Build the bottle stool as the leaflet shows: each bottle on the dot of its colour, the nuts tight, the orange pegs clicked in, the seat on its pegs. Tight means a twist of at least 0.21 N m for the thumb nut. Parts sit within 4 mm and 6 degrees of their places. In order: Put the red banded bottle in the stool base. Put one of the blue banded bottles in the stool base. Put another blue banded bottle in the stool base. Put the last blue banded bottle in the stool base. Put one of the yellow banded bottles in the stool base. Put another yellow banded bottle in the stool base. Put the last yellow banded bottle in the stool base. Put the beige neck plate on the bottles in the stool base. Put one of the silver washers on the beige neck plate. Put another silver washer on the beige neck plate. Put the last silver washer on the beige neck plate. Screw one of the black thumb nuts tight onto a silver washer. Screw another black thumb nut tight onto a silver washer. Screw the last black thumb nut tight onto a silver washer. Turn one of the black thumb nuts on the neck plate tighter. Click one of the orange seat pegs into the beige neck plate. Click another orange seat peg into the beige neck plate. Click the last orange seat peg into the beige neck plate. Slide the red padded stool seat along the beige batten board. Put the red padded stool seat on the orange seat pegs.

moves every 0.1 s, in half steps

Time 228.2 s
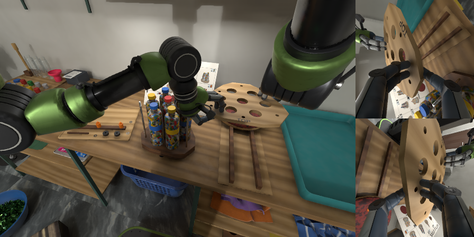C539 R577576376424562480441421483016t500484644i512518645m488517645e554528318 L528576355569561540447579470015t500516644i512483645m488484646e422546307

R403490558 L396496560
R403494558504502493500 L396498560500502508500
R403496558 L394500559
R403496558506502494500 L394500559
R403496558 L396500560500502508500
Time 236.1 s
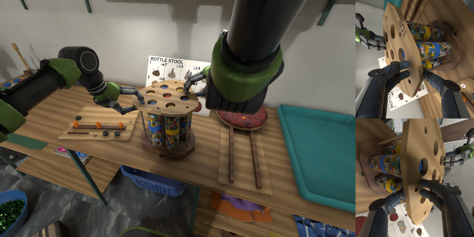C539 R513586399422561484441421483016t500485644i512518645m488517646e527535320 L463586378569560540446580473015t500515644i512482645m488483646e402543280

R491484503 L489488501
R491496501 L489498501
R494508500 L492508498
R498514499 L496516499
R501516498 L499518497
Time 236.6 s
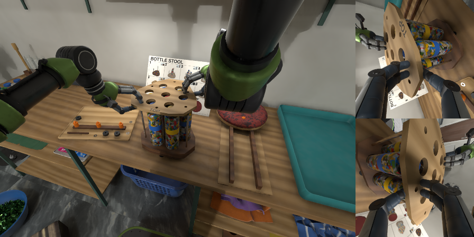C539 R512586399423561484441421483016t500485644i512518645m488518646e527535320 L461586378569560540446580473015t500514644i512482645m488483646e402543280

R503512499
L499516497
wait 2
L501514498
R501508498 L501512498
R501498498 L501502498
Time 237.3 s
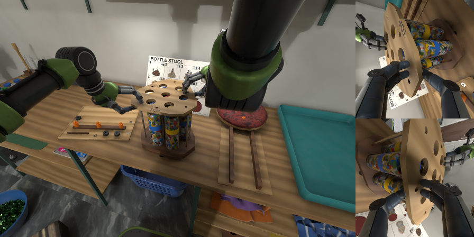C539 R512586399422561484442421483016t500486643i512519646m488518646e527535321 L461586378570559540447580474015t500514643i512481645m488482646e402543280

R501488498 L501492498
R506484494 L506488494
R512486489 L510488488
R510496486 L509498486
R505508489 L504510489
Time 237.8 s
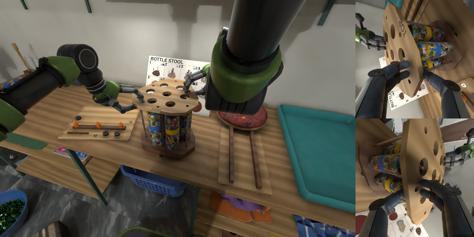C539 R513584398423561484441421483016t500485644i512518645m488517646e527536319 L463585378569560540446580473015t500515644i512482645m488483646e401543280

R502516494 L500516494
R501518498 L499518497
L498514499
hold
hold
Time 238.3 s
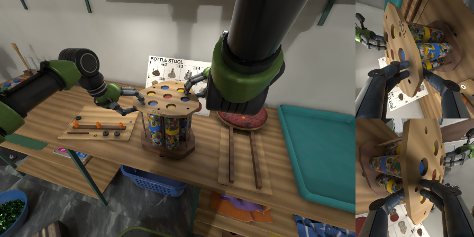C539 R514587398422561484441421483015t500485644i512518645m488517646e527535319 L463587377569560540446580473015t500515644i512482645m488483646e401543280

hold
hold
R499512497 L497512497
R499522497 L497524497
R499532497 L497532497
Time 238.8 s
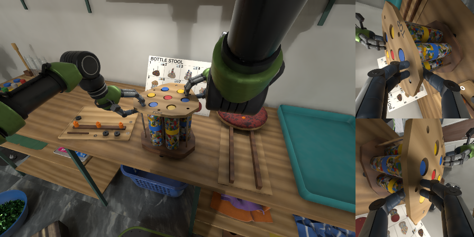C539 R514589398423561484441421484015t500485644i512519645m488516646e527535320 L463589377570560540447580473015t500515644i512481645m488484646e401543280

R499532497504498493500 L497532497t500472483m500523489
R499528497 L497526497
R499518497 L497520495
R499512497 L497512495
hold
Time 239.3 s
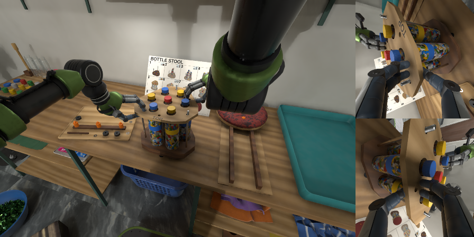C539 R513594398422561484441421483015t500485644i512518646m488516645e528535320 L463595377569560540446580473015t500515644i512482645m488483645e401543279

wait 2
L497502497
hold
R501498498 L497500497
Rt500522489i500482493m500483494 Lt500478488i500518493m500518493
R501496498t500508497i500494498m500494498 Lt500492497i500506498m500506498
Rt500499500i500501500m500501500 Lt500501500i500499500m500499500
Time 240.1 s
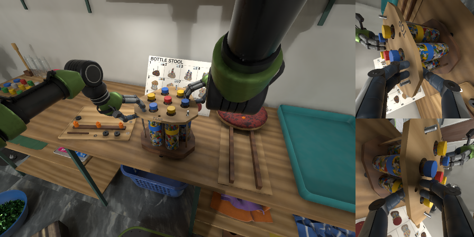C539 R513594398423561484441421483016t500484644i512518646m488517645e528535320 L463595377569561540445579473016t500515644i512482645m488482645e401543280

Rt500498500i500502500m500502500 Lt500502500i500498500m500498500
Rt500497499i500504500m500503500 Lt500503500i500497500m500497500
Rt500498499m500504500 Lt500503500i500497500m500497500
Rt500498499i500503500m500503500
Rt500499500i500501500m500501500
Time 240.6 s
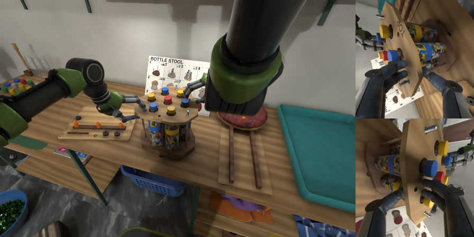C539 R514594398425564484439423482025t500479644i512522646m488521645e527536319 L463595377567563539443577472024t500519644i512477645m488478645e401543281

Lt500504500
Rt500501500 Lt500505501i500500501m500499501
Li500499501m500498501
hold
R503498499t500502500 L497498497
R518500503 L483498488t500501500
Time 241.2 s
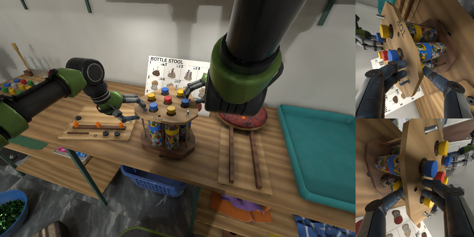C539 R514594398425564484439423482025t500479644i512522646m488521645e527536319 L463595377567563539443577472030t500524645i512476646m488477646e401543281

R536498507 L467498479
R551496510t500502499 L454496471
R558490509 L451492468
R552474508t500498500m500501500 L456476472
R542458507t500496501i500501500m500502501 L463458476
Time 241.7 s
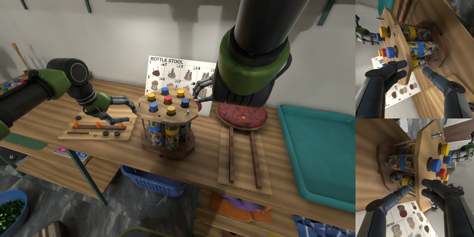C539 R525592400425564484439423482025t500480644i512522646m488521645e531533323 L453593371567563539443577472031t500525645i512476646m488477646e401541272

R528450504t500495502i500501501m500503502 L472450481
R520452502 L479452487
R513466500 L488468492
Rt500499500
Rt500499500 L499494497
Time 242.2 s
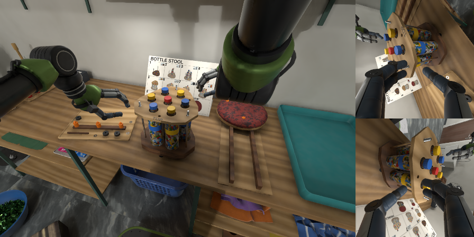C539 R528584401425564484438423482031t500476645i512523647m488524647e533532324 L450585369567563539443577472031t500525645i512476646m488477646e402540269

R498498499
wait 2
R499498497
L501500498
R497496495i500501500 L503498499
hold
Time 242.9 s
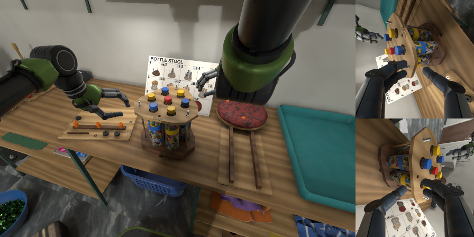C539 R528584401425564484439423482031t500475645i512524647m488524647e533532324 L450585369567563539443577472031t500525645i512476646m488477646e402540269

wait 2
Lt500501500
L499500497t500508503i500492503m500492503
R501500498 Lt500524505i500476505m500476505
Lt500539502i500463502m500463502
Lt500539498i500463498m500462498
